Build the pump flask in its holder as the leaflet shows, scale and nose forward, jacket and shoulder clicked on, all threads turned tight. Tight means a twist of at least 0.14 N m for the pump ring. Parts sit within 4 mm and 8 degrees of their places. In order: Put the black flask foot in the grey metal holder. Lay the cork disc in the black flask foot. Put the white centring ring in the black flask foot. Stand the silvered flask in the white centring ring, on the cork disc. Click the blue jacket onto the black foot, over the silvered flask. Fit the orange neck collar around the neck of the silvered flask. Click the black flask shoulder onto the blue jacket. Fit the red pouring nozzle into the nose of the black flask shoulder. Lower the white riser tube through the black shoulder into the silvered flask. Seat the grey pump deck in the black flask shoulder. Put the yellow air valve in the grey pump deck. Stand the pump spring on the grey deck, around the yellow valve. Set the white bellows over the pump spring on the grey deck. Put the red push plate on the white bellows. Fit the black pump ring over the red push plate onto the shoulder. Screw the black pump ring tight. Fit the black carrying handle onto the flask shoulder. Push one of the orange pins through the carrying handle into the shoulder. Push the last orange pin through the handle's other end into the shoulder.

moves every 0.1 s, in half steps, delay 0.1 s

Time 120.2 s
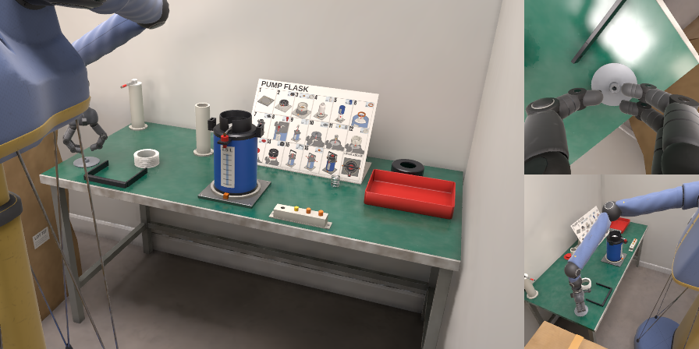C526 R338704710500600499406500466025t500476658i515523660m485524660e418561660

hold
hold
hold
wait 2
R502498498
hold
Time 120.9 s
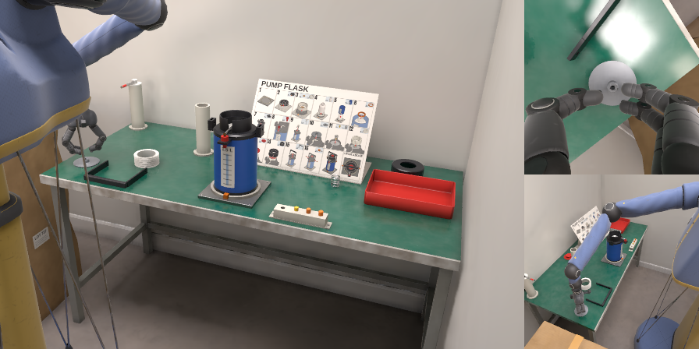C526 R338705710500600500406500466025t500476658i515523660m485524660e416563660

hold
hold
R500504498
R500514498
R498528498e493538490
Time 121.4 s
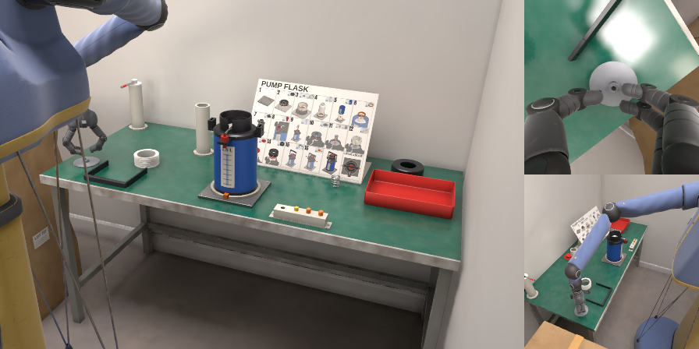C526 R338706710500600500406500466025t500476658i515523660m485524660e417563660

R500536496e493554486
R500532496e495544486
R500520498t500504500i500496500m500496500
R500510498t500505500i500495500m500495500
R500506498
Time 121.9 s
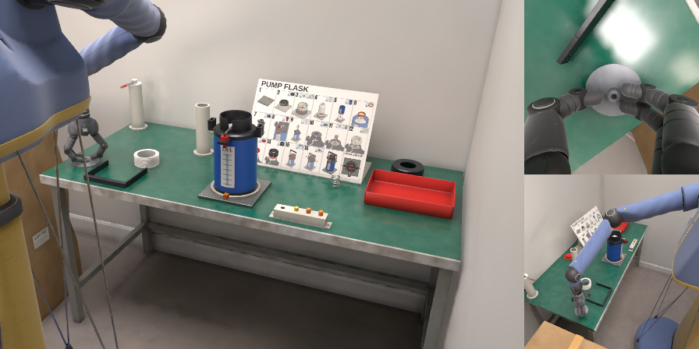C526 R338713710500600500406500466022t500478658i515522660m485522660e415572657

R500502498t500503500i500495500m500495500
Rt500502500i500495500m500495500
Rt500503500i500495500m500495500
Rt500498500i500495500m500501500
Rt500501499i500499499m500499499
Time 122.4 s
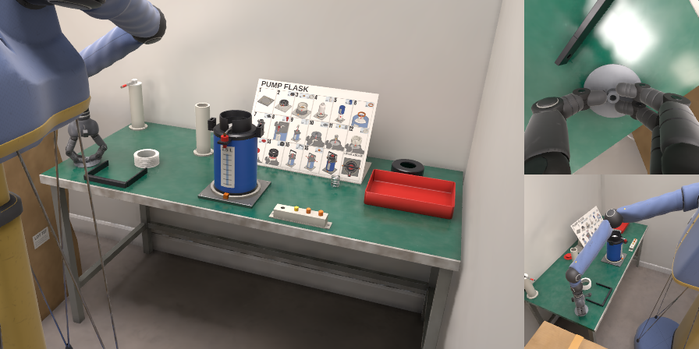C526 R338714710500600500406500466012t500481659i515515660m485516660e415572657

Rt500503497i500498498m500497498
Rt500504498
Rt500503499i500499499m500498499
R498496498
R498490498
R500480498t500504499i500497499m500496499
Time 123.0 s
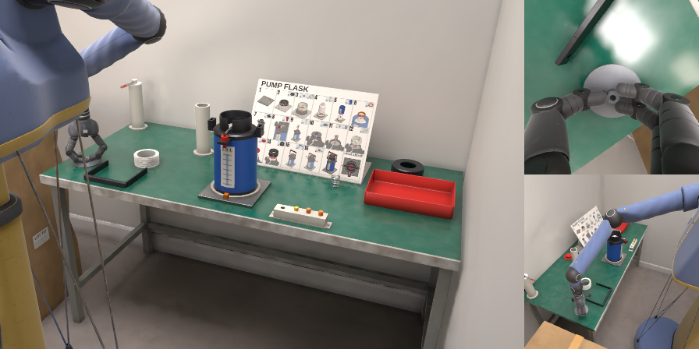C526 R338714710500600500406500466011t500482658i515515660m485516660e415572657

R508466496
R521454491i500496499
R549446481t500504498m500495497
R574442472i500495498
R590444465t500505498m500494497e607458492
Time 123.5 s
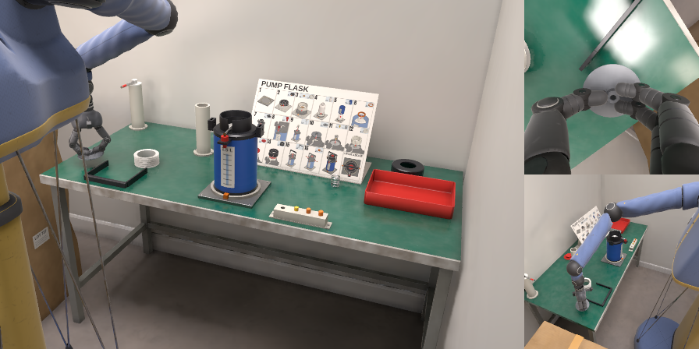C526 R346703707500600501406500466010t500482658i515515660m485515660e425566658

R592442463e605456488
R592442463e605456482
R592442463e601458477
R592444465496500502500e598458473
R592444465e598456467
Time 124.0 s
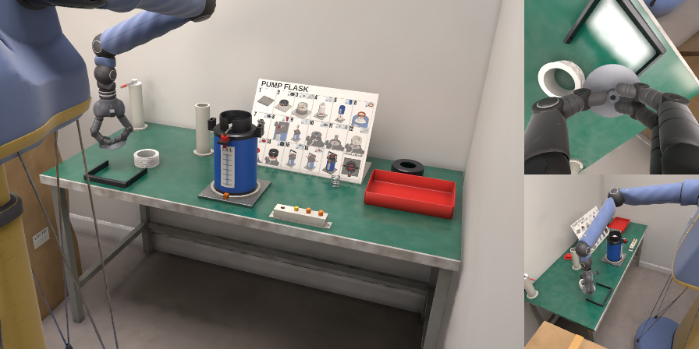C526 R370688698500600501406500466010t500483658i515514660m485515660e454554654

R592444465e592456465
R590444463e592458459
R590442465e591456455
R592442465e589454451
R590442465498500500500e583456448
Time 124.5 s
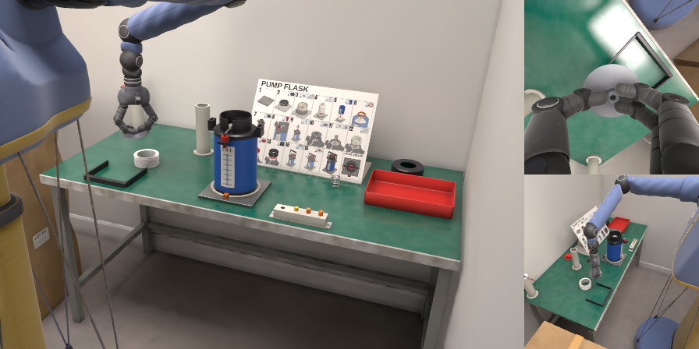C526 R396673689498600500406499466010t500483658i515514660m485515660e480542644

R590444465e583456442
R590444465
R590442465
R590442465
R590442465498500500500e572458428
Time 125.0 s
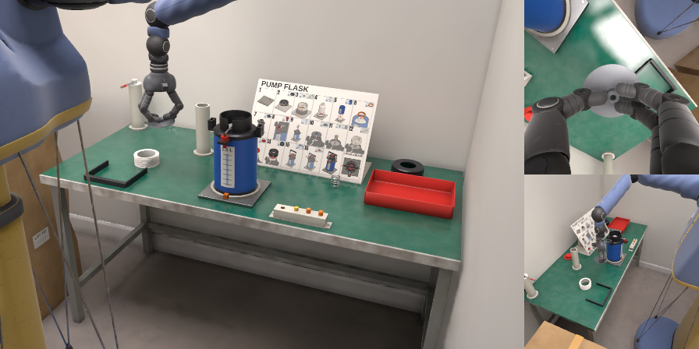C526 R421659680498600500406498466010t500483658i515514660m485515660e503530628

R590444465e570458424
R590442465e562460423
R590446465498500500500e560464419
R592448463e559468415
R596456463e555474413
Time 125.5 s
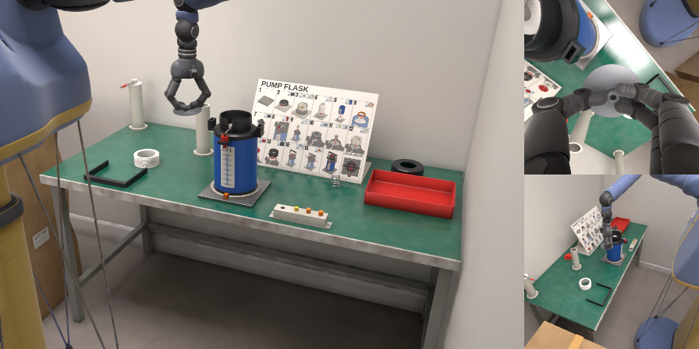C526 R446644671497600500406497466010t500483658i515514660m485515660e521519607

R598466461498500500500e551480411
R600478459e547492410
R600484461e543496412
R594494463e539502416
R584498466e530506427
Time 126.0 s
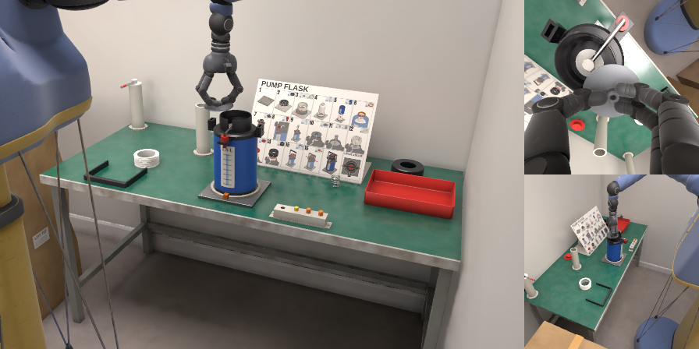C526 R473638661496600499406496466010t500483658i515514660m485515660e535513583

R559502475500500500500e519506449
R533504486
R512502495
hold
Rt500504499i500495497m500493496
